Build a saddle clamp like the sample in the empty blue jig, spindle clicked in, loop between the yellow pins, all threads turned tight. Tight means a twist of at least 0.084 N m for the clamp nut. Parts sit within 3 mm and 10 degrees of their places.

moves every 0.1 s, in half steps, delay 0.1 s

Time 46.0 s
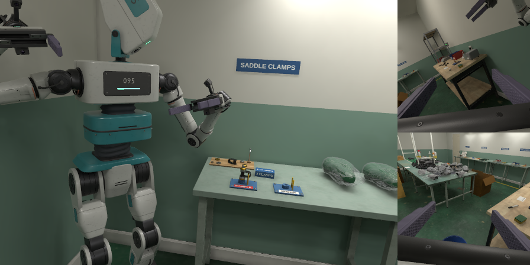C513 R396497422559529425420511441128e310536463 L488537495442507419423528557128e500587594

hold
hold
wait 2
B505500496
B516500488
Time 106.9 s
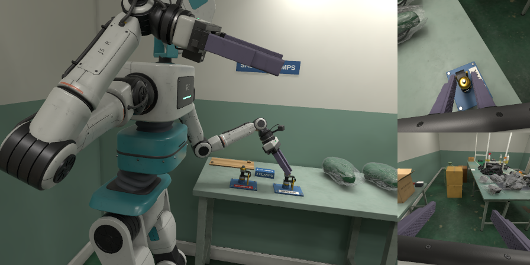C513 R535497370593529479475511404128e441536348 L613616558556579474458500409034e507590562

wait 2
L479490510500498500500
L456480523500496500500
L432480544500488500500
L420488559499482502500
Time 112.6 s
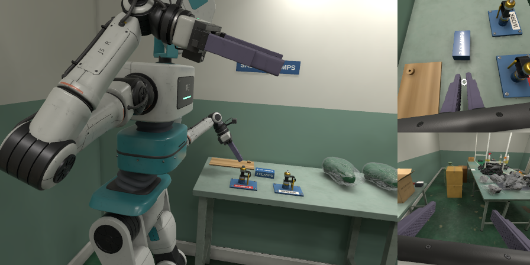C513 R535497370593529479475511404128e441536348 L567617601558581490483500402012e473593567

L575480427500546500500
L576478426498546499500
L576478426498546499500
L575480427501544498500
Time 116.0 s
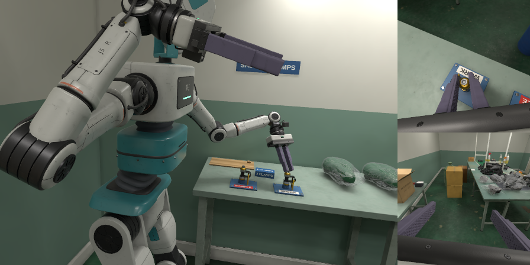C513 R535497370593529479475511404128e441536348 L612613557523584451409500458022e525573575

L501502498529500514500
L501502498533500515500
L500504500533500515500
L499504502533500515500
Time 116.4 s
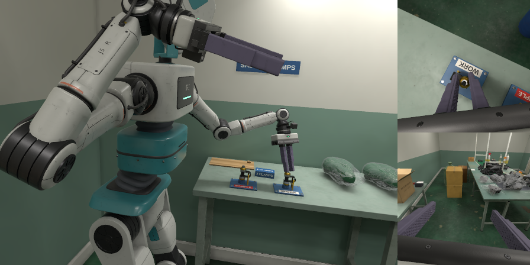C513 R535497370593529479475511404128e441536348 L612613557513595473409500458022e531569572

L497504508532500517500
L495504511529500514500
L495502511524500511500
L497500508519500508500
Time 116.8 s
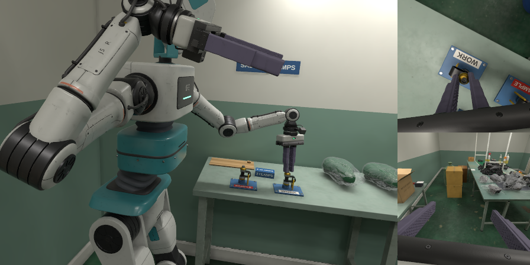C513 R535497370593529479475511404128e441536348 L611614559502600496410500457022e537565568

L498500503511500505500
L499500502506500502500
hold
hold
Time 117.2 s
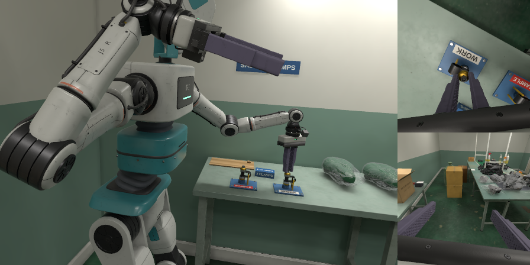C513 R535497370593529479475511404128e441536348 L611614559500600500410500457022e538564567

L500500500500502500478
L500500500500504500500
hold
L500500500500508500500
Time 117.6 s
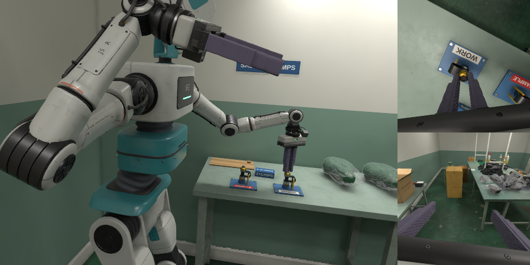C513 R535497370593529479475511404128e441536348 L611614559500600500409500459012e538564567

L500500500499546502500
L500502500499588502500
L500502500500606500500e499484526
L500502500500608500500
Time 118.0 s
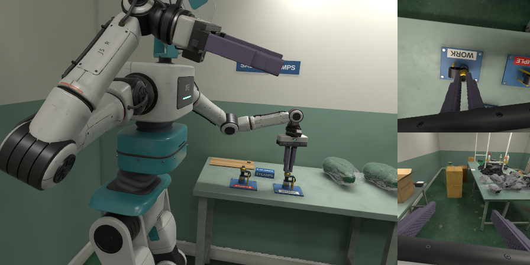C513 R535497370593529479475511404128e441536348 L611614559500600500401500512012e538562570

L500502500500610500500
L500502500500610500500
L500502500500610500500
L500502500500610500500
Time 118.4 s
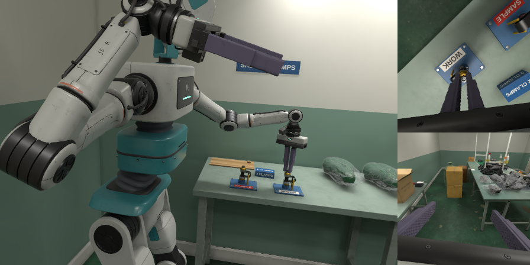C513 R535497370593529479475511404128e441536348 L611614559500600500442500581012e538559574

L500502500500610500500
L500502500500610500500
L500502500500610500500
L500502500500610500500
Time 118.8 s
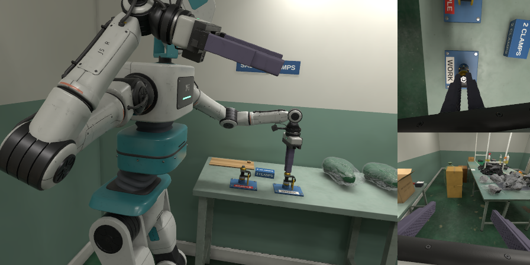C513 R535497370593529479475511404128e441536348 L611614559500600500520500598012e538556577

L500502500500610500500
L502502501500610500500
L502502501500610500500
L500502500500610500500
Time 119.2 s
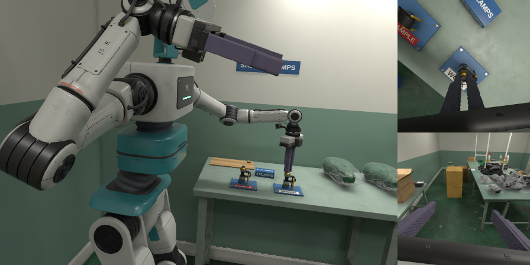C513 R535497370593529479475511404128e441536348 L611614559500600500586500551012e538553579

L500502500500610500500
L500502500500610500500
L500502500500610500500e501484510
L500502500500610500500
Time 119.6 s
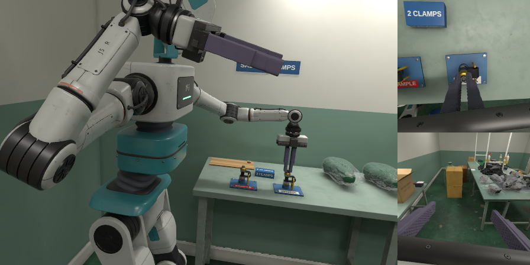C513 R535497370593529479475511404128e441536348 L611614559500600500596500471012e539551581

L500502500500610500500
L500502500500610500500
L500502500500610500500
L502502501500602500500
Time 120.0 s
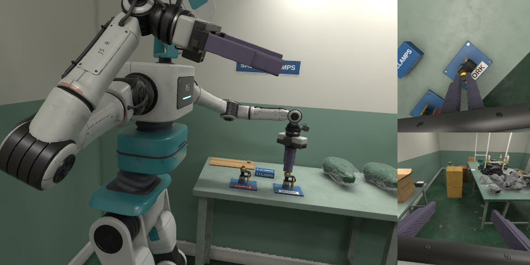C513 R535497370593529479475511404128e441536348 L611614559500600500544500410012e539548582

L502502501500564500500
hold
hold
L500502500500500500500
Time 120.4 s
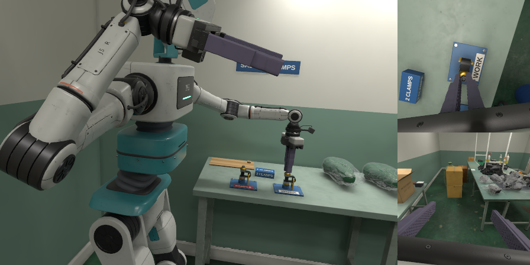C513 R535497370593529479475511404128e441536348 L611614559500600500516500401012e539548582

hold
L500502500500500500510
L500502500500500500509
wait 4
L502500501500492500500
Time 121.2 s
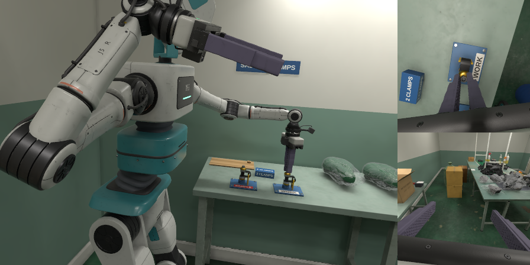C513 R535497370593529479475511404128e441536348 L611615559500600500516500401021e539548582

L502498501500454500500
L500498500500414500500
L498500499500396500500
L501500498501394498500
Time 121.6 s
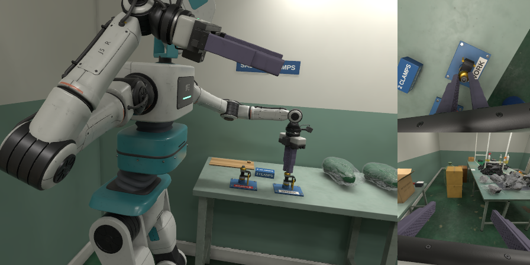C513 R535497370593529479475511404128e441536348 L611615559500600500556500417021e539549581

L503500499501394498500
L500500500500394500500e499504497
L499500502500392500500
L500500500500392500500
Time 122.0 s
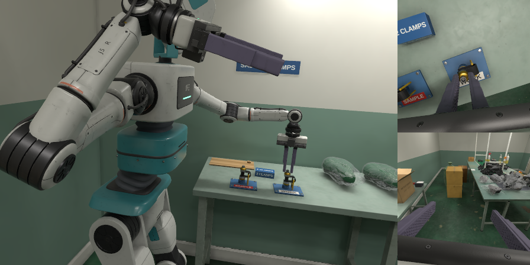C513 R535497370593529479475511404128e441536348 L611614559500600500598500483021e539551581

L498500499500394500500
L500500500500394500500
L500500500500394500500
L500500500500392500500
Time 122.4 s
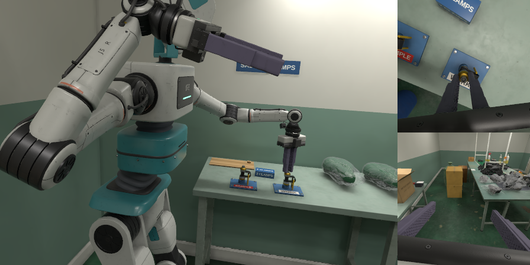C513 R535497370593529479475511404128e441536348 L611614559500600500581500559021e538554579

L500502500500392500500
L500500500500394500500
L500500500500394500500
L500500500500392500500
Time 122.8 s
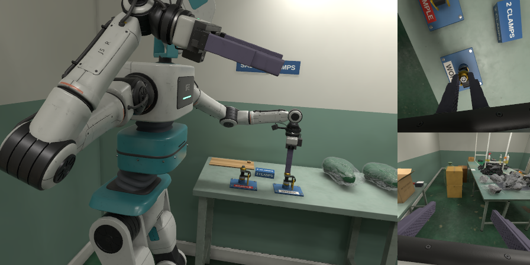C513 R535497370593529479475511404128e441536348 L611614559500600500513500599021e538557576

L500500500500392500500e501508491
L500500500500394500500
L500500500500394500500
L500502500500394500500
